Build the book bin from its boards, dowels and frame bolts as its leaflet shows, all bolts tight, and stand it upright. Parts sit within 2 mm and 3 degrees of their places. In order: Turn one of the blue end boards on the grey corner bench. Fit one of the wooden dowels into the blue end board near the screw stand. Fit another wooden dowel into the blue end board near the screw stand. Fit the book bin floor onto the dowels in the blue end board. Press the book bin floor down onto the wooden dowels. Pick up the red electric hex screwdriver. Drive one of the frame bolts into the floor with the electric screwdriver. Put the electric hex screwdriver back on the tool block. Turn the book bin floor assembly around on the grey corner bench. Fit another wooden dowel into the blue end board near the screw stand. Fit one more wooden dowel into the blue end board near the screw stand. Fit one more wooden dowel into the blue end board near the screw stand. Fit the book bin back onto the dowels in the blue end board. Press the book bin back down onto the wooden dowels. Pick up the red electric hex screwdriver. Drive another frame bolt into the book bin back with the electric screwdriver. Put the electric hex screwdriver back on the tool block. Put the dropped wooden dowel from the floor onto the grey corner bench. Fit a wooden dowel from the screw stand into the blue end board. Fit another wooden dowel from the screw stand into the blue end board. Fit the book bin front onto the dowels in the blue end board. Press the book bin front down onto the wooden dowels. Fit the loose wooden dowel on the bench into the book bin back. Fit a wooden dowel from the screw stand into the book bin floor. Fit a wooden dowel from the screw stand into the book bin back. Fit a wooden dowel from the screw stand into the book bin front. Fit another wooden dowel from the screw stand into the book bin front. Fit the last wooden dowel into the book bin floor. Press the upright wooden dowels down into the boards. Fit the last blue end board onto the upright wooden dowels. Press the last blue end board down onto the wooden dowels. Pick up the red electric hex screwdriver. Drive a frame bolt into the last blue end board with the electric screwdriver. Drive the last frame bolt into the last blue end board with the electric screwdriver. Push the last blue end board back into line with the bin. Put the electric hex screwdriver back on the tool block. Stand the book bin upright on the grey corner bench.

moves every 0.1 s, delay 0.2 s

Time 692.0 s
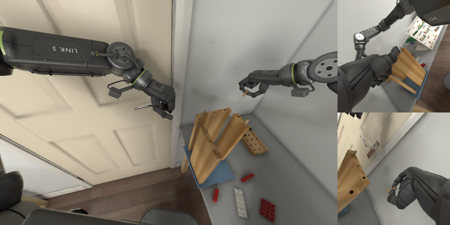C547 R571572341488598517431480569000t515530590i516546591m506537554r492536548l482535544e627552254 L500574317519598494406520528000t561428558i517465553m504466553r492469549l482469546e407519295

R486510463488484490500
R492514474491488492500
R496517486
R499513495
R499507498
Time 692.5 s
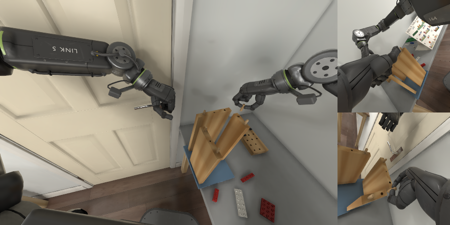C547 R565577327499600501415499553000t515530590i516546591m506537554r492536548l482535544e626551256 L500574317519598494406520528000t561428558i517465553m504466553r492469549l482469546e407519295

hold
hold
hold
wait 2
R500502497506500502500
R501504496511500503500
